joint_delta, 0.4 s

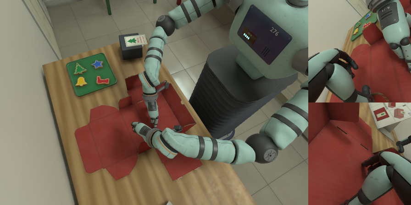R joints 57 26 -59 76 86 -60 -5, 503 5 10, 0 -1 -100, 33 94 -1, 62, tips 13 -11 102, 13 91 103, 5 36 62. L joints 54 27 -35 67 92 -68 -17, 592 69 75, 7 -12 -99, -45 88 -14, 25, tips 14 -13 90, 13 -66 91, 5 -36 62. Torso joints 295. Base. Camera 680 285 759, -25 -41 -87, -89 44 5

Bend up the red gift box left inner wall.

R490495502487499514478485t499507502i500501499m500500500 L426609548585634414416499t500500500i500500500m500500500
